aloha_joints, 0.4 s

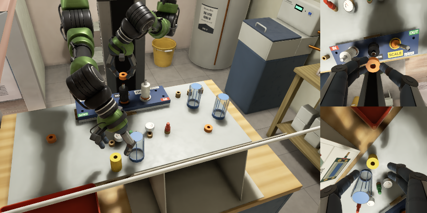R joints -2 38 57 31 -70 127, 732 -149 113, -1 0 -100, -63 -78 1, 63, tips 0 -41 145, 12 39 146, -12 39 147. L joints -32 12 110 38 -102 125, 429 -76 176, 0 0 -100, -20 -98 0, 23, tips 0 21 145, 12 -20 147, -12 -19 146. Torso joints 734. Base. Camera 1239 -172 722, -72 23 -66, 26 96 5
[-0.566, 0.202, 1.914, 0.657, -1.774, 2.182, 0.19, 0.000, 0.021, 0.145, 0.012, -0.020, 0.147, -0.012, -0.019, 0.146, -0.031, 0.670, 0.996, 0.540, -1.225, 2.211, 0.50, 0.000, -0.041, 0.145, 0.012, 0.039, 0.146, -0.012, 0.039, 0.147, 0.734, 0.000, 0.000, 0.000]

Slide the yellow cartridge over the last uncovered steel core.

[-0.565, 0.199, 1.915, 0.660, -1.769, 2.179, 0.07, 0.000, 0.012, 0.142, 0.012, -0.011, 0.144, -0.012, -0.014, 0.144, -0.029, 0.691, 0.896, 0.561, -1.156, 2.151, 0.50, 0.000, -0.041, 0.145, 0.012, 0.040, 0.146, -0.012, 0.039, 0.146, 0.734, 0.000, 0.000, 0.000]
